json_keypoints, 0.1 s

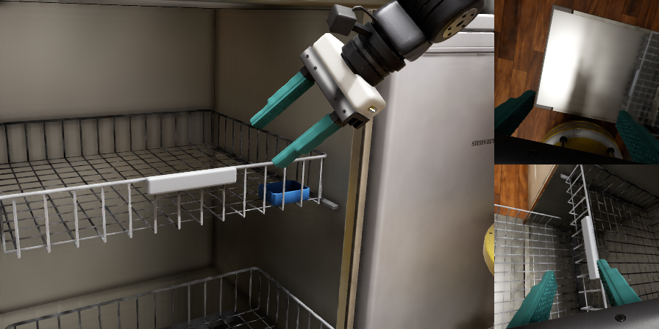R 584 -286 474, 49 -53 -69, 8 -77 64, 56. L 666 169 632, 0 0 -100, 0 -100 0, 110. Camera 952 289 631, -48 -83 -27, -87 49 3
{"right": {"points": [525.4, -222.1, 557.0, 581.0, -256.3, 449.4, 586.8, -314.7, 497.8]}, "left": {"points": [666.5, 168.8, 752.0, 666.2, 103.7, 632.1, 666.3, 233.7, 632.0]}}

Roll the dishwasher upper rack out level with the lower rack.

{"right": {"points": [518.5, -240.2, 542.2, 583.6, -283.4, 443.5, 587.3, -336.1, 498.2]}, "left": {"points": [666.4, 168.2, 751.9, 666.3, 103.2, 631.9, 666.3, 233.2, 631.9]}}
